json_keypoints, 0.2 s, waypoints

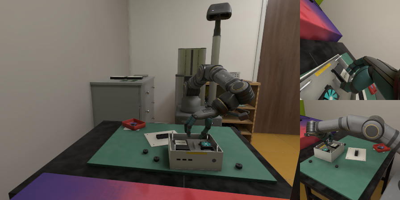R 622 -12 767, 2 -28 -96, 18 -94 28, 30, tips 13 18 104, 20 61 105, 5 61 105. Base. Camera 1182 -65 1010, -96 -19 -21, -20 98 0
{"arm": {"points": [619.7, 21.5, 881.9, 617.7, 11.4, 759.7, 626.7, -36.0, 773.8], "thumb": [12.7, 18.0, 104.5], "index": [19.8, 60.9, 105.1], "middle": [5.3, 60.8, 105.1]}, "base": [0.0, 0.0, 0.000]}

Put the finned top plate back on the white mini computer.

{"arm": {"points": [604.5, 8.9, 916.1, 602.8, 4.1, 793.1, 622.3, -44.7, 806.8], "thumb": [12.8, 16.4, 104.4], "index": [19.8, 62.0, 105.0], "middle": [5.2, 62.8, 105.1]}, "base": [0.0, -0.1, 0.000]}
